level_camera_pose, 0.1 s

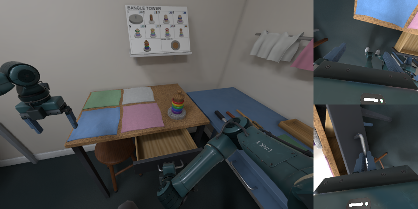R 73 579 287, 17 67 73, 15 71 -69, 10. L -376 325 315, 0 100 0, 98 0 21, 110. Base. Head -12 35. Camera 1306, 0 57 82, 100 0 0
R518645322517567573515571431010 L406581329500600500598500521110 B500500500 E500500

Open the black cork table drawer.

R518645320516567572514571431007 E500501
